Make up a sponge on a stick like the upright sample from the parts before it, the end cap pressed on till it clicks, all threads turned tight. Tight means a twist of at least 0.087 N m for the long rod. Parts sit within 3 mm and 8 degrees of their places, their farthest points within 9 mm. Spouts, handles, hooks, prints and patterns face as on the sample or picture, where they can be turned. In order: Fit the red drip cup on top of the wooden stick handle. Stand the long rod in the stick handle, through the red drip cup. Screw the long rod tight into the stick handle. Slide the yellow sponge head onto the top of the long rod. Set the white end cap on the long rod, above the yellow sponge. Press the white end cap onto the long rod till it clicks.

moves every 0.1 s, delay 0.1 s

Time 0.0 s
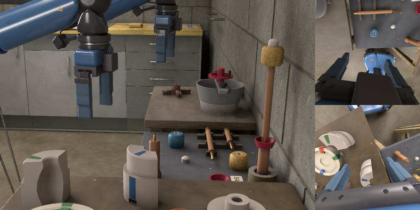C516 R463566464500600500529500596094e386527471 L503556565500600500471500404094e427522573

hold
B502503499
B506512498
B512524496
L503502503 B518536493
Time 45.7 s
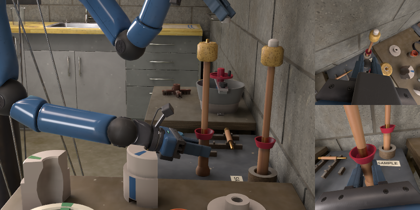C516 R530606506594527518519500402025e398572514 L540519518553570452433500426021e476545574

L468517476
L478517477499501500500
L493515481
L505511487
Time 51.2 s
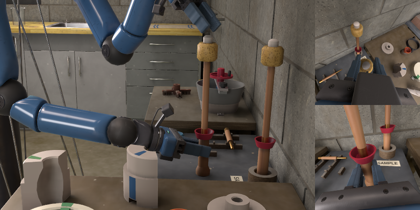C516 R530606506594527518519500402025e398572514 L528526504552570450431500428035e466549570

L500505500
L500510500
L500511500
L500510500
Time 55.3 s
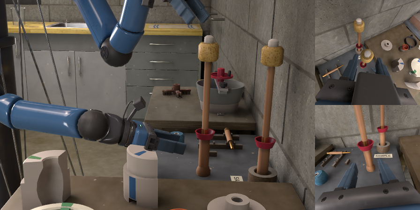C516 R512601503594528518519500402053e382573518 L521522511552569450431500428047e465550571

hold
hold
hold
hold
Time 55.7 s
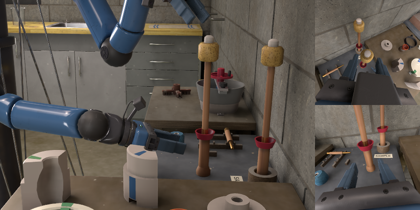C516 R512601503594528518519500402053e382573518 L521522511552569450431500428047e465550571

hold
hold
hold
hold
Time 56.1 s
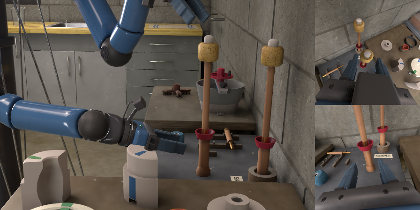C516 R512601503594528518519500402053e382573518 L521522511552569450431500428047e465550571

hold
hold
hold
hold
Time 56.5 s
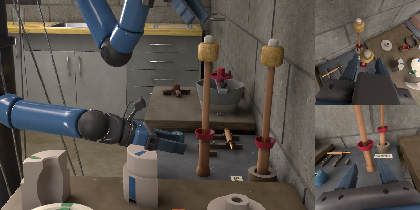C516 R512601503594528518519500402053e382573518 L521522511552569450431500428047e465550571

hold
hold
hold
hold
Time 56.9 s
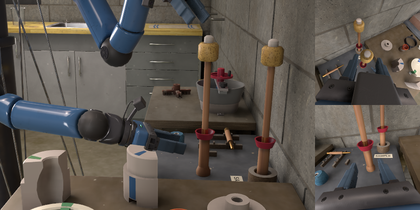C516 R512601503594528518519500402053e382573518 L521522511552569450431500428047e465550571

done
